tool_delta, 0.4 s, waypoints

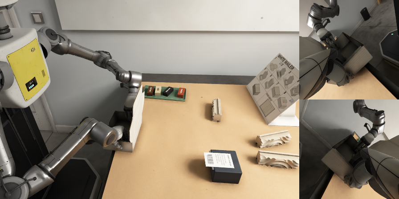R -154 767 736, 21 97 10, 9 -12 99, 22, tips 16 32 132, 24 71 134, 6 70 133, -11 71 131. L -118 779 951, 12 99 -6, 28 2 96, 3, tips 17 -42 132, 22 -61 133, 6 -60 134, -11 -58 131. Base. Camera 805, -1 56 83, 100 2 0

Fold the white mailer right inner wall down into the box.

R501497505505505495481t498522493i499488497m500493499r500497500 L502501509500501500498t504466482i499518493m500509496r500504498 B500500500
